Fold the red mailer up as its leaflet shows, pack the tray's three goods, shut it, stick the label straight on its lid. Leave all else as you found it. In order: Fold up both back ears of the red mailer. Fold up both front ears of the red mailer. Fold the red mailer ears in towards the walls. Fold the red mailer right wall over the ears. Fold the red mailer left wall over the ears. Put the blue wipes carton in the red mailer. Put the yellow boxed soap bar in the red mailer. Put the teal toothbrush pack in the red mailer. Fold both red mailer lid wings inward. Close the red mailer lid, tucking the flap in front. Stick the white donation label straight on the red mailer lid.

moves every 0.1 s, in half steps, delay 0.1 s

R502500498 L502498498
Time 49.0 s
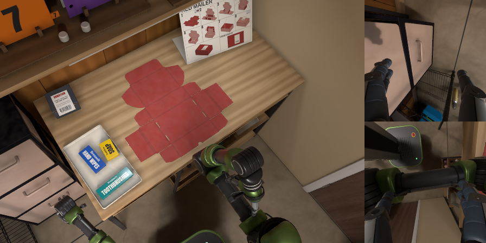C564 R574758300500600500448500585126t500425646i512574647m488574647e549783340 L379903305463588530543545422126t500575645i512426647m488426647e458841245

R502498498 L502496498
R502492498e500498500 L502492498e498490502
R502486498e500490500 L500484500e498482502
R502478498e500482500 L500476500e497474504
R502470498e500474500 L500468500e498466502
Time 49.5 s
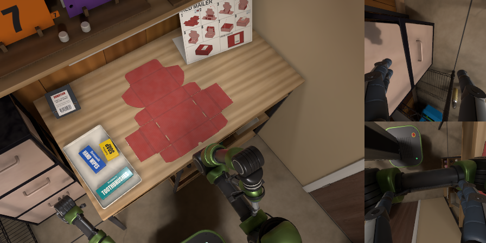C564 R574756300500600500448500585126t500425646i512574647m488574647e549781340 L379901305463588530543545422126t500575645i512426647m488426647e458839245

R502460498e500466500 L502460498e498458502
R502452498e500458500 L502450498e498450502
R502446498e500450500 L502444498e498446502
R502440498e500444500 L502438498e498444502
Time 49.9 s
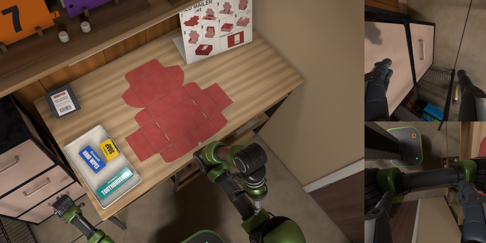C564 R574747300500600500448500585126t500425646i512574647m488574647e548773340 L379892305463588530543545422126t500575645i512426647m488426647e458832245

R502436500e500440500 L500434500e498444502
R502438498e500442500 L500436500e498446502
R502446498e500450500 L500444500e498448502
R502450498e500454500 L502448498e498448502
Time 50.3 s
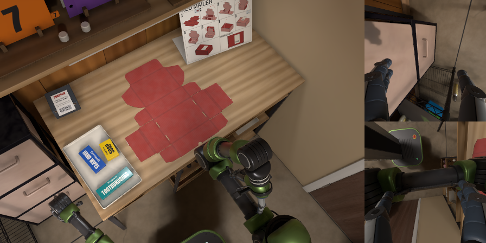C564 R574737300500600500448500585126t500425646i512574647m488574647e548763340 L379882305463588530543545422126t500575645i512426647m488426647e458823245

R502452498e500456500 L502450498e500446502
R502448498e500454500 L502448498e498444502
R502446498e500452500 L502446500e498444502
R502444498e500450500 L502444500e498444502
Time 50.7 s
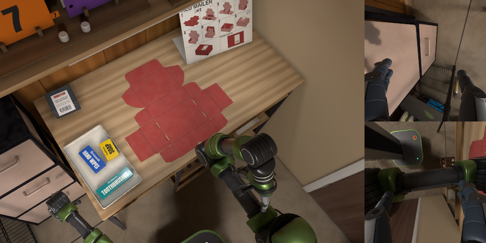C564 R574730300500600500448500585126t500425646i512574647m488574647e548754340 L379875305463588530543545422126t500575645i512426647m488426647e458814245

R502448498e500452500 L500444500e498444502
R502450498e502454500 L500446498e498446502
R502452498e502456500 L500448498e498446502
R502448498e500452500 L502446498e498446502
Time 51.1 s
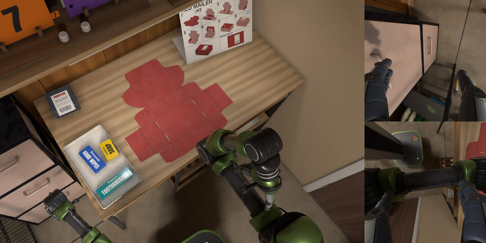C564 R574721300500600500448500585126t500425646i512574647m488574647e548745340 L379866305463588530543545422126t500575645i512426647m488426647e458805245

R502446498e500452500 L502446498e498446502
R502446498e500452500 L502446498e498446502
R502448498e502454500 L502448498e498446502
R502450498e502454500 L502448500e497444504
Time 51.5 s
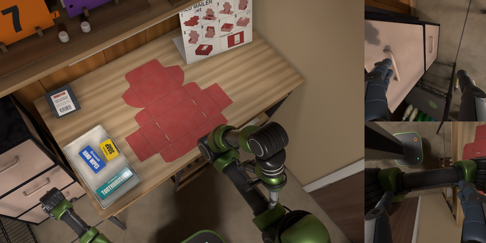C564 R574712300500600500448500585126t500425646i512574647m488574647e548736340 L379857305463588530543545422126t500575645i512426647m488426647e458796245

R502446498e502452500 L502444500e497444504
R502446498e502452500 L502444500e497444504
R502448498e500452500 L500446498e498444502
R502450498e502454500 L500448498e498444502
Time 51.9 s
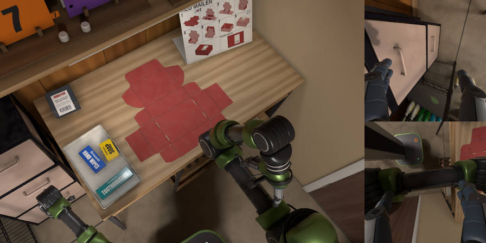C564 R574703300500600500448500585126t500425646i512574647m488574647e548727340 L379848305463588530543545422126t500575645i512426647m488426647e458787245

R502448498e502452500 L500446498e498444502
R502448498e502452500 L502444498e498444502
R502446498e502450500 L502444498e498444502
R504448499e502452500 L502446498e498444502
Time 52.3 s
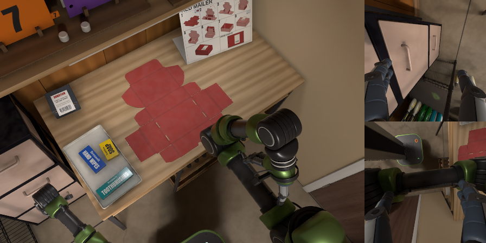C564 R574694300500600500448500585126t500425646i512574647m488574647e548718340 L379839305463588530543545422126t500575645i512426647m488426647e458778245

R502446498e502452500 L502446498e497444504
R502446498e500450500 L502446500e497444504
R502446498e500450500 L502444500e497446504
R502450498e500454500 L502448500e497446504
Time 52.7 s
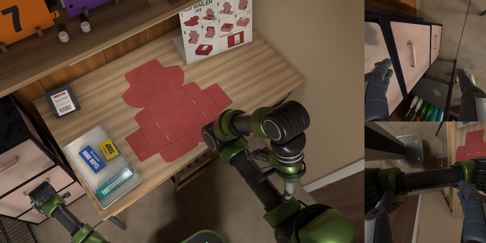C564 R574685300500600500448500585126t500425646i512574647m488574647e548709340 L379830305463588530543545422126t500575645i512426647m488426647e458769245

R502448498e502454500 L502446498e498446502
R502450498e502454500 L502448498e498444502
R504446499e502450500 L502444498e498444502
R504448499e502452500 L502446498e497444504
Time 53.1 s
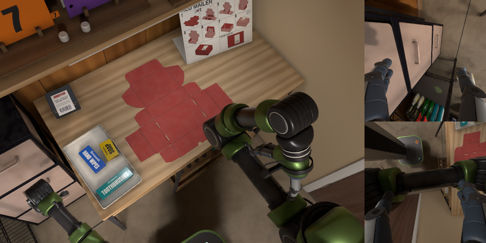C564 R574675300500600500448500585126t500425646i512574647m488574647e548700340 L379820305463588530543545422126t500575645i512426647m488426647e458761245

R502448498e500452500 L502446498e497444504
R502448498e500452500 L502446498e497444504
R502448498e500452500 L502446498e497444504
R502450498e502454500 L502448498e497444504
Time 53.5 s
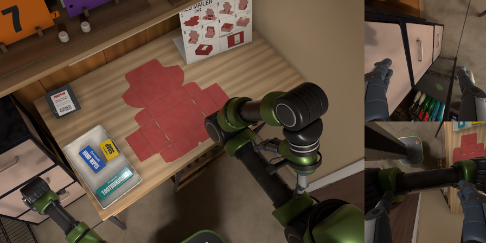C564 R574667300500600500448500585126t500425646i512574647m488574647e548691340 L379812305463588530543545422126t500575645i512426647m488426647e458752245

R502454498e502460500 L502454498e497444504
R502462498e502468498 L502460498e497446504
R502470498e502476498 L502468498e497456504
R504480499 L502478498e497470504
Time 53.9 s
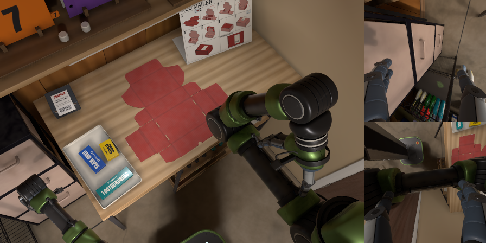C564 R574660300500600500448500585126t500425646i512574647m488574647e549685340 L379805305463588530543545422126t500575645i512426647m488426647e458743245

L502486498
R502494498
hold
hold
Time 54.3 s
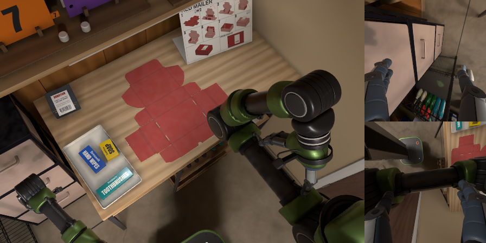C564 R574659301500600500448500585126t500425646i512574647m488574647e549683340 L379804305463588530543545422126t500575645i512426647m488426647e458742245

hold
hold
R504492499 L502492498
R504480499e502484500 L502478500e497478504
R504462499e502466500 L502460500e497460504
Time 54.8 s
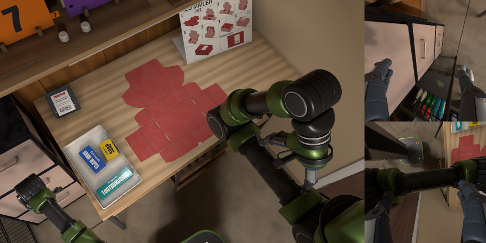C564 R574658301500600500448500585126t500425646i512574647m488574647e549682340 L379803305463588530543545422126t500575645i512426647m488426647e458741245

R502444498e500450500 L502442500e497446504
R503438496e500444500 L502436498e497444504
R503442496e500446500 L503440496e497444504
R503446496e500450500 L502444498e497444504
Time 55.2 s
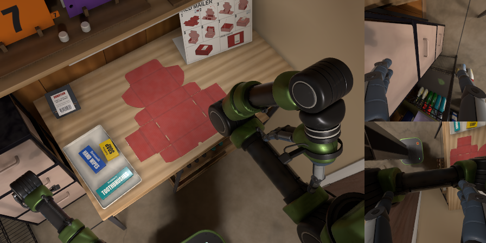C564 R574648300500600500448500585126t500425646i512574647m488574647e548672340 L379793305463588530543545422126t500575645i512426647m488426647e458733245

R502448498e502454500 L500448498e497444504
R502450498e502454500 L502448498e497444504
R504450499e502456500 L502448498e497444504
R504458499e502464498 L502456498e497444504
